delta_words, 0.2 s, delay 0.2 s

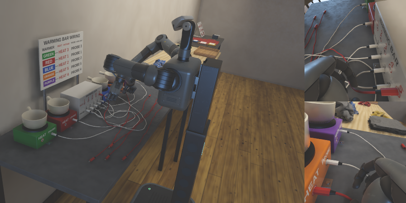R -100 799 1868, -38 91 18, 59 9 80, 9, tips 17 28 108, 26 64 109, 6 44 75, -13 40 66. L -198 738 1601, -34 89 31, 1 -33 94, 9, tips 17 -29 107, 25 -64 109, 6 -44 74, -13 -40 67. Base. Camera 827, 5 41 91, 99 -13 0

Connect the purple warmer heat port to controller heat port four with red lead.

R right 0 close 1t499500500i500500500m500500500r500500500 L right 2 up 1 open 1t500500500i500500500m500500500r500500500 B500500500
